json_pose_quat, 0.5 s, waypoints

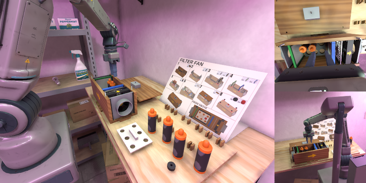R 459 215 204, 0 0 -100, -4 -100 0, 32. Base. Camera 210 -458 416, 46 78 -42, 85 -53 -4
{"arm": {"position": [0.459, 0.215, 0.204], "rotation": [0.002, 1.000, -0.018, 0.001], "gripper": 0.032}, "base": [0.000, 0.000, 0.000]}

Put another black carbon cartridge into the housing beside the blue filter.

{"arm": {"position": [0.473, 0.014, 0.206], "rotation": [0.002, 1.000, -0.018, 0.000]}}
